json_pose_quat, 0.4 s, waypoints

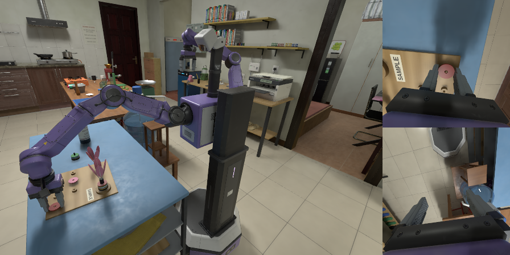R 414 -92 457, 0 0 -100, 0 100 0, 94. L 71 789 28, 0 0 -100, 16 99 0, 38. Base. Camera -617 675 604, 71 -56 -42, -61 -79 4
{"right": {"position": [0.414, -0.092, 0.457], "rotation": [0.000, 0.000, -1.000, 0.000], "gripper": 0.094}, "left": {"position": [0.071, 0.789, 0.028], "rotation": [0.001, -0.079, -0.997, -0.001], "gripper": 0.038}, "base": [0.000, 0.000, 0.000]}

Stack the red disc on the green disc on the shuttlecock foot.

{"left": {"position": [0.078, 0.787, 0.059], "gripper": 0.000}}
